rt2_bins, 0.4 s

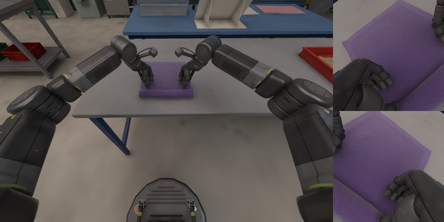R 623 -86 37, -28 16 -95, 95 19 -25, 30, tips 15 24 125, 21 69 125, 4 69 125, -13 70 122, -28 72 109. L 622 88 37, -27 -15 -95, -95 19 24, 31, tips 15 -24 124, 21 -70 125, 4 -70 125, -13 -71 122, -28 -72 110. Base. Head 0 46. Camera 149 0 464, 58 0 -81, 0 -100 0

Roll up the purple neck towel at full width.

0 137 128 130 128 106 128 152 128 125 128 128 130 128 128 130 128 128 130 128 128 130 128 136 128 130 128 107 128 155 128 129 128 128 126 128 128 126 128 128 126 128 128 126 127 128 128 128 128 128
